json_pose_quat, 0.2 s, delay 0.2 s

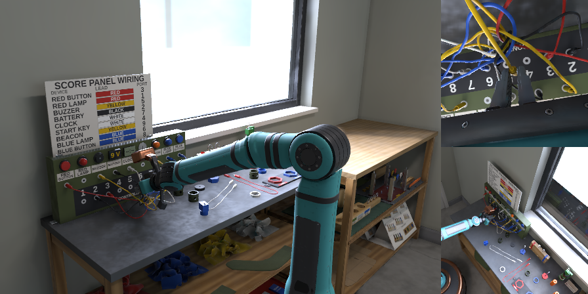R 744 145 939, 87 13 -47, -16 99 -2, 11. Camera -524 739 1508, 76 -58 -28, -61 -80 1
{"arm": {"position": [0.744, 0.145, 0.939], "rotation": [0.515, -0.075, 0.853, 0.031], "gripper": 0.011}}

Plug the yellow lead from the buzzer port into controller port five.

{"arm": {"position": [0.767, 0.146, 0.925], "rotation": [0.547, -0.104, 0.830, -0.025], "gripper": 0.000}}
